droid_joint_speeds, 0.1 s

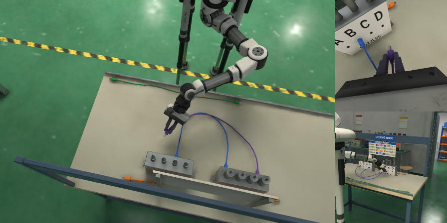R joints -48 98 95 105 115 49 -49, 875 -96 947, 64 -27 -72, -36 -93 2, 17. Torso joints 623. Base. Camera 1310 -17 2149, -40 -8 -91, -22 98 1

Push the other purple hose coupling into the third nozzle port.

[0.36, 0.02, 0.14, -0.42, 0.31, 0.32, -0.73, 1.00, 0.007, 0.000, 0.000, 0.00]
